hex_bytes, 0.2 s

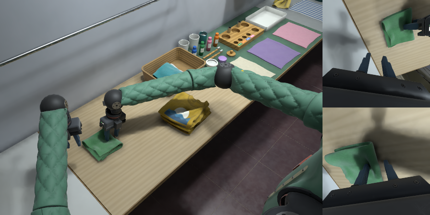R -213 1008 802, -15 98 -15, 69 21 69, 43. L -330 875 656, 9 100 2, 98 -9 18, 33. Base. Camera 1027, 1 71 70, 100 -2 0

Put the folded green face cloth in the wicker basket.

7FC7E77FB8467FD7FFA8A800800800800800800B44800800800
